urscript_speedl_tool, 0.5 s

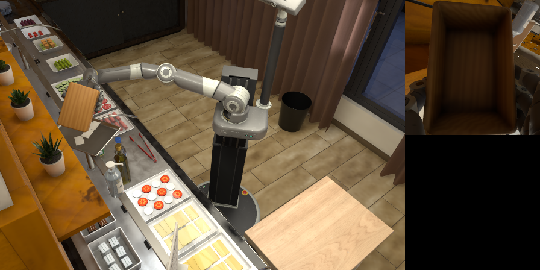R -513 1025 1259, 10 -24 -97, 94 33 1, 125, tips 0 -77 177, 30 71 178, 0 71 178, -30 75 179. Camera 2512, 3 70 71, 100 -4 0

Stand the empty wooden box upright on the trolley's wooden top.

speedl(in_tool([-0.017, 0.070, 0.048, -0.26, 0.18, -0.18]), a=5)
rq_move(71)
set_thumb([0.000, 0.000, 0.000])
set_index([0.000, -0.002, 0.002])
set_middle([0.000, -0.001, 0.002])
set_ring([0.000, 0.000, 0.000])
